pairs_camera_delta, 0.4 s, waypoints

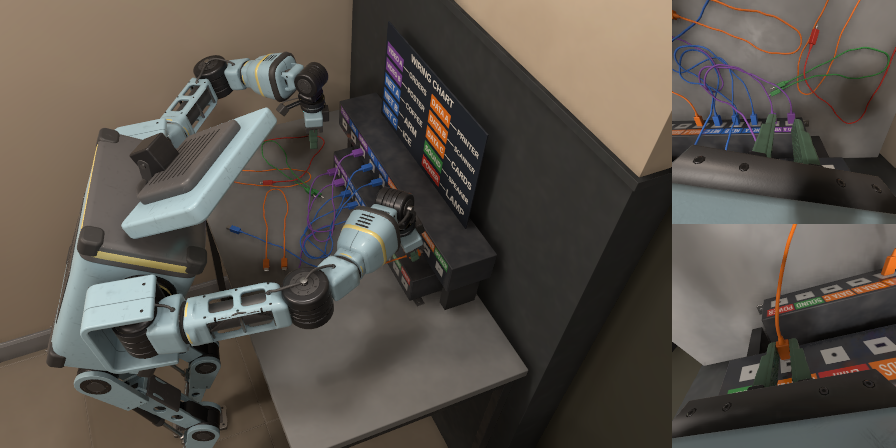R 189 71 1608, 28 55 79, -37 -69 62, 16. L -65 -237 1842, 0 68 74, -12 -73 67, 23. Base. Camera 1388, 1 -68 -74

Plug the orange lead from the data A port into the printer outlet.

R: position x=+9 y=-4 z=+5 rotation rx=-0.5 ry=+0.3 rz=-0.3 grip=-16 | L: position x=+0 y=+0 z=+0 | base forward=+0 left=+0 turn_left=+0.0
